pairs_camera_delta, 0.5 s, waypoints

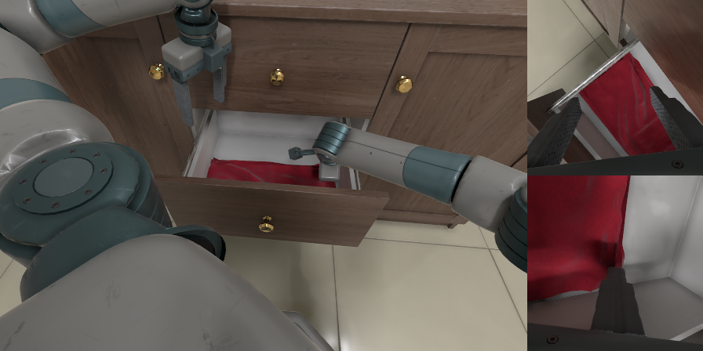R 188 -31 801, 17 14 98, 9 -99 13, 0. L -134 -153 601, -12 53 84, 58 -65 49, 90. Camera 987, 0 -63 -78

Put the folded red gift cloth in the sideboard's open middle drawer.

R: position x=-1 y=-10 z=-9 rotation rx=-0.1 ry=+0.0 rz=+0.0
